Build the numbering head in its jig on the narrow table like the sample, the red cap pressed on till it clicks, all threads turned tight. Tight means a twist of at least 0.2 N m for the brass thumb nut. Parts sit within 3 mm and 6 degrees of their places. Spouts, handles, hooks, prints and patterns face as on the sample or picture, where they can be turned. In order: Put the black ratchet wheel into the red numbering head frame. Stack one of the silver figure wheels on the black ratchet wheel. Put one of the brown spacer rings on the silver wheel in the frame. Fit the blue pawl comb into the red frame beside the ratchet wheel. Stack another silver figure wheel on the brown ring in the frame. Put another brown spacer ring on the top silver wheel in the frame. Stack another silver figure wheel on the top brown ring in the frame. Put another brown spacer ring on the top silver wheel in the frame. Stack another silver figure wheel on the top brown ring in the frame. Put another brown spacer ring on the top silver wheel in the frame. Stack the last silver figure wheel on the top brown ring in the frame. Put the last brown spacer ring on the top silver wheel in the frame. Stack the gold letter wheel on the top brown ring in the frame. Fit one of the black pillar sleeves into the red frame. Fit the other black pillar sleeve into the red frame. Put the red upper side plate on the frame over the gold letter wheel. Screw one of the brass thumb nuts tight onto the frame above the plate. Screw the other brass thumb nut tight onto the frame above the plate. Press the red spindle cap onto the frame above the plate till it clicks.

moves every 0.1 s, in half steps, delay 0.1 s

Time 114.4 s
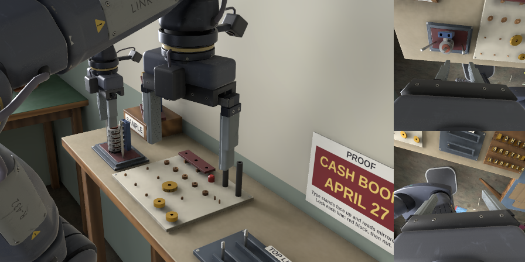C524 R496569389500600500579500438110e452527326 L448613517500600500555501416045e385528478

L575502433
L571526436
L567544441
L565554442
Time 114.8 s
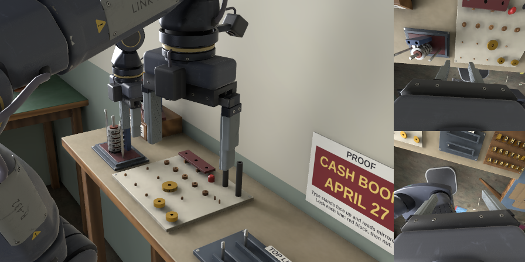C524 R496569389500600500579500438110e452527326 L462616505499600500555501416045e393530477

L562556443
L561556445
L561556447
L551548456501498498500
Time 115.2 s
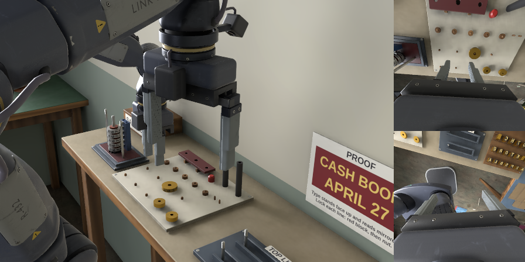C524 R496569389500600500579500438110e452527326 L477630492499600500555501416045e409536475

L539540464
L524528478
L508520490
L500510500
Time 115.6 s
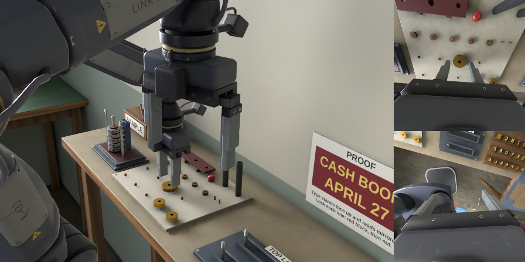C524 R496570389500600500579500438110e452527326 L483636487499600501555501417045e416540474

hold
hold
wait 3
L496508498
L496516498
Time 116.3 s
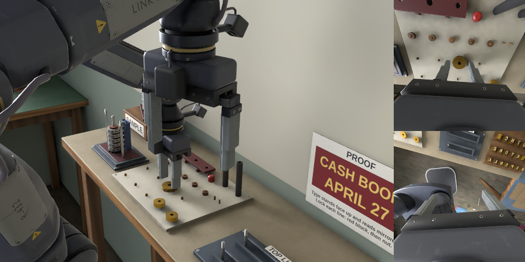C524 R496570389500600500579500438110e452527326 L483637487500600501555501417045e416541474

L498516499
L498510499
L498504499
hold
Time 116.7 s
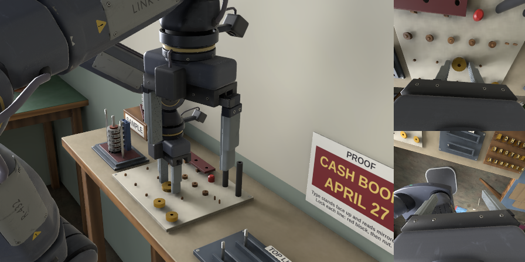C524 R496570389500600500579500438110e452527326 L483641487500600501555501417045e417542474

hold
L498498499498500499460
L498498499498500499460
L497498501500500500460
hold
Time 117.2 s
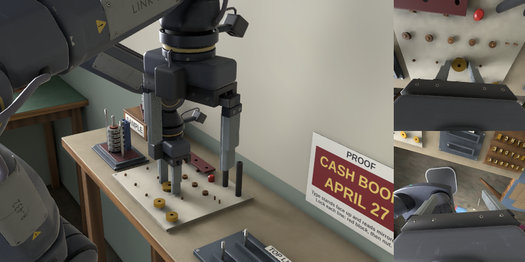C524 R496570389500600500579500438110e452527326 L483641487500600500555500417045e417542475

L498500499500500500460
hold
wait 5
L495488502
L491474507
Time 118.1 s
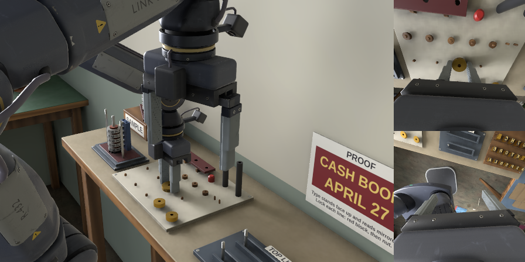C524 R496570389500600500579500438110e452527326 L483641487500600500555500417035e417541474

L477458525
L463448543
L449442557
L443436565
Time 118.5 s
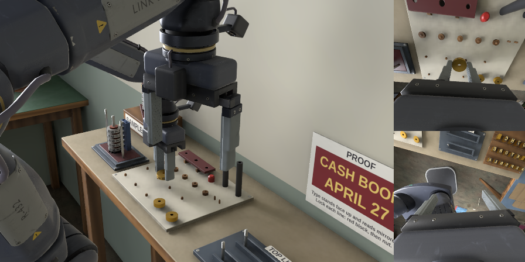C524 R496570389500600500579500438110e452527326 L478632494500600500555500417035e408537476

L442434567
L442432567
L444436563
L442438567
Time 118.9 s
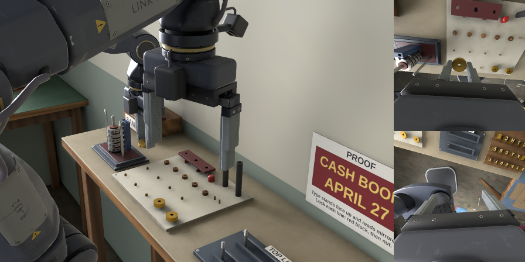C524 R496569389500600500579500438110e452527326 L466618508500600500555500417035e397532478

L438446572
L436460571
L436480573
L443502565
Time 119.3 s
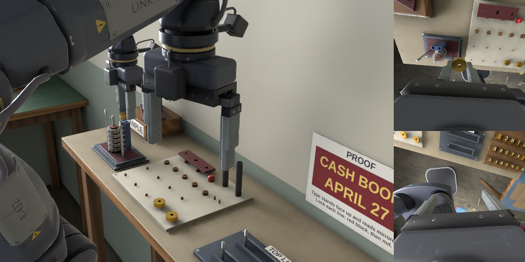C524 R496569389500600500579500438110e452527326 L453608523500600500555500417035e389531481

L457512547502502501500
L477514525
L489514511
L497512503
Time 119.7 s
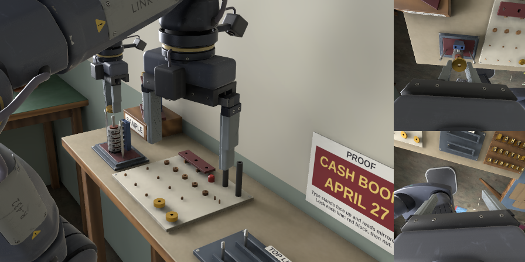C524 R496569389500600500579500438110e452527326 L445611532500600500555500416035e387533484

L498506499
hold
hold
L499498497
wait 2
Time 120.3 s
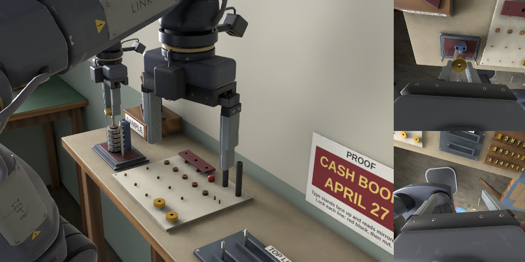C524 R496569389500600500579500438110e452527326 L445612532500600500555500416035e387533484

hold
L498504499
L498512499
L498518499
L498522499
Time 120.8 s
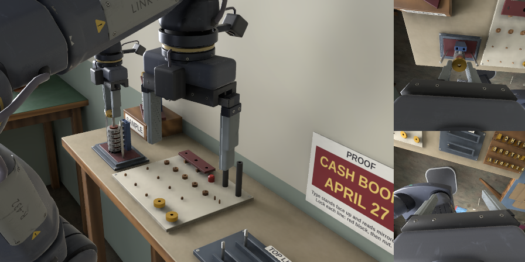C524 R496569389500600500579500438110e452527326 L445614532500600500555500416035e387533484

L498526499e499510513
L498528499
L498520499
L499512497
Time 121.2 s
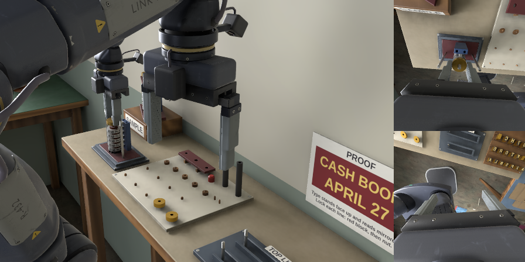C524 R496569389500600500579500438110e452527326 L445620532500600500555500416035e387535486

L499504497
hold
hold
L498500499500500500510
L498500499500500500506
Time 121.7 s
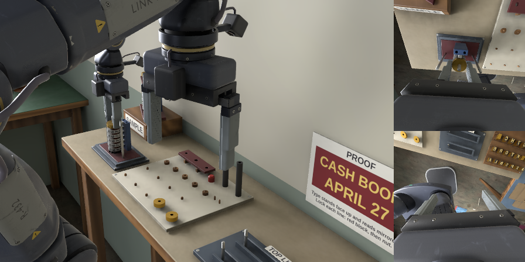C524 R496569389500600500579500438110e452527326 L445621532500600500555500416035e387535486

hold
hold
hold
hold
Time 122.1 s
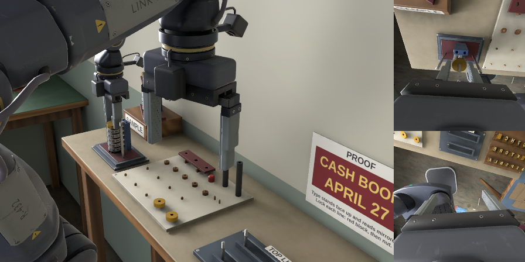C524 R496569389500600500579500438110e452527326 L445621532500600500555500416041e387535486

L498496499
L498484499
L502470496501500498500
L519452486502500494500
L540440475506500492500
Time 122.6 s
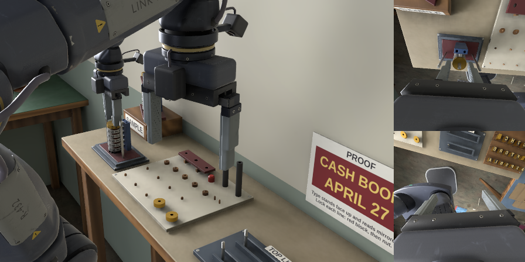C524 R496569389500600500579500438110e452527326 L445617532500600501555500416041e386534485

L569454459506500492500
L587478447506500492500
L593494443505500493500
L593498443505500493500
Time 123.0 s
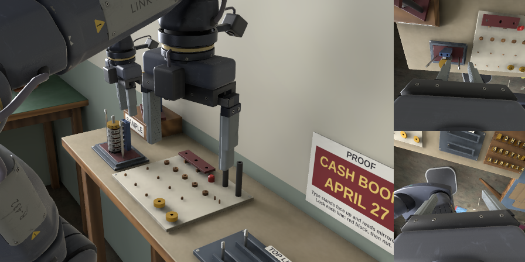C524 R496570389500600500579500438110e452527326 L461609523507600505555500416041e393533481

L593500441504500491500
L596498440504500491500
L593498443506500492500
L593500443506500492500
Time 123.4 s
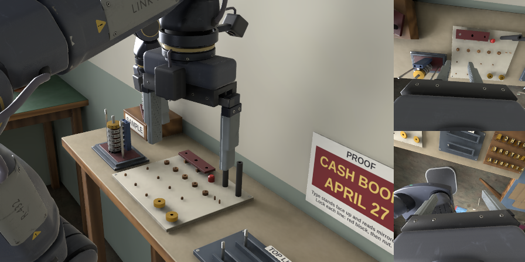C524 R496569389500600500579500438110e452527326 L482609511512599508555500416041e405535477

L595504442506500492500
L593510443506500492500
L590520444506500492500
L583526450504500491500
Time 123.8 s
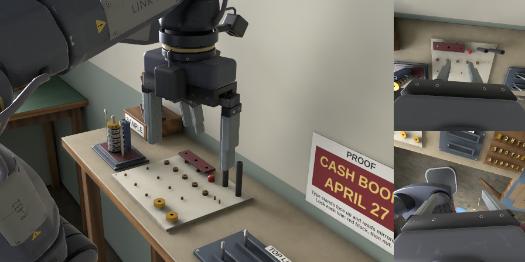C524 R496570389500600500579500438110e452527326 L502611499517598512555501416041e419541471

L569526457503500493500
L549520470502500494500
L524516484
L507514494
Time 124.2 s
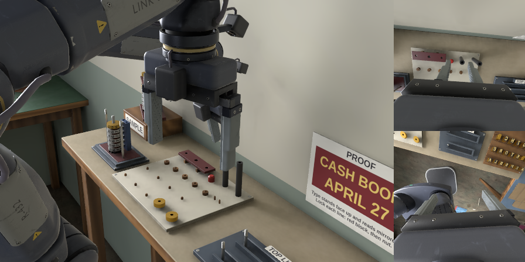C524 R497570389500600500579500438110e452527326 L516616491521597514555500416041e428547467

L498506499501500498500
hold
hold
L498498499
